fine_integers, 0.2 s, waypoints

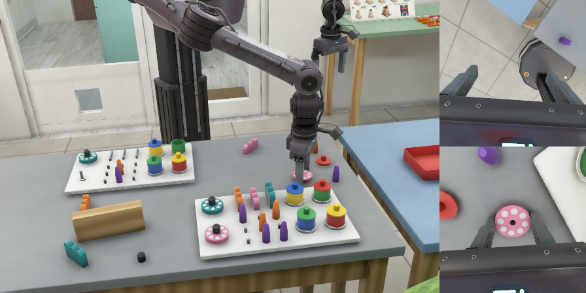R 508 27 15, 0 0 -100, 52 -85 0, 54. L 282 350 173, 0 0 -100, 0 -100 0, 110. Base. Camera 1280 -733 686, -74 47 -47, 56 83 -5
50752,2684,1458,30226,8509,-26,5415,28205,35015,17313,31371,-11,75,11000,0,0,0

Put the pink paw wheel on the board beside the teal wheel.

49318,706,6872,30145,8566,0,4419,28224,35034,17296,31407,-12,-21,11000,-44,29,1
